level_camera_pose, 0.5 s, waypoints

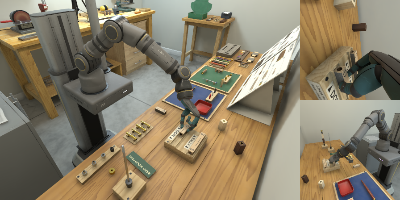R 136 497 475, -39 80 -44, 79 4 -62, 7, tips 13 25 104, 13 52 105, 6 38 54. Base. Camera 552, -1 60 80, 100 1 0
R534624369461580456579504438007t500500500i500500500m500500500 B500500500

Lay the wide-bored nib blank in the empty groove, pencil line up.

R534625369464580452579499438000t502506499i501495499
